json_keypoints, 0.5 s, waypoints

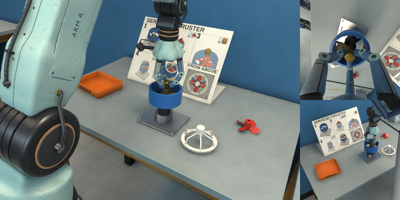R 411 166 152, 1 0 -100, 99 15 1, 19, tips 0 -17 146, 14 10 146, -16 9 146. Base. Camera -88 -391 521, 53 68 -51, 80 -60 2
{"arm": {"points": [409.9, 166.3, 272.4, 391.3, 163.2, 152.2, 430.0, 169.3, 152.5], "thumb": [0.0, -17.4, 146.2], "index": [14.3, 9.6, 146.5], "middle": [-15.7, 9.0, 146.3]}, "base": [0.0, 0.0, 0.000]}

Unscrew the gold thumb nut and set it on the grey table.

{"arm": {"points": [409.2, 165.3, 274.6, 405.6, 154.1, 154.6, 414.1, 176.8, 154.6], "thumb": [0.0, -5.2, 140.6], "index": [0.2, -3.3, 137.5], "middle": [0.2, -0.9, 137.4]}, "base": [-0.1, 0.0, 0.000]}
